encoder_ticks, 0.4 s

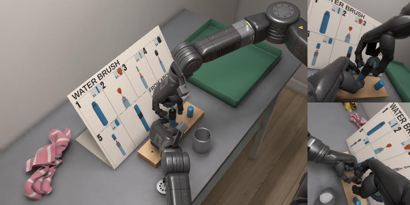R joints 97 29 -98 90 86 -66 31, 503 -72 128, -29 -12 -95, 80 51 -32, 35, tips 15 22 124, 23 72 126, 6 72 125, -10 40 66, -22 40 59. L joints 31 20 -46 103 24 -41 81, 501 -66 77, 8 -86 -50, -100 -10 0, 8, tips 16 -30 124, 16 -61 126, 6 -45 63, -10 -43 56, -22 -42 51. Torso joints 283. Camera 132 521 1008, 39 -52 -76, -82 -58 -2
3146,2381,932,3077,3029,1296,2403,35,15,22,124,23,72,126,6,72,125,-10,40,66,-22,40,59,2397,2271,1520,3217,2326,1581,2972,8,16,-30,124,16,-61,126,6,-45,63,-10,-43,56,-22,-42,51,283

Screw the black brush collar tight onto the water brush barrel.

3095,2335,1005,2947,3213,1215,1679,35,15,21,124,23,72,126,6,72,125,-10,40,66,-21,40,59,2398,2271,1521,3218,2326,1580,2973,0,18,-49,118,19,-40,118,6,-45,63,-11,-43,56,-22,-42,51,282
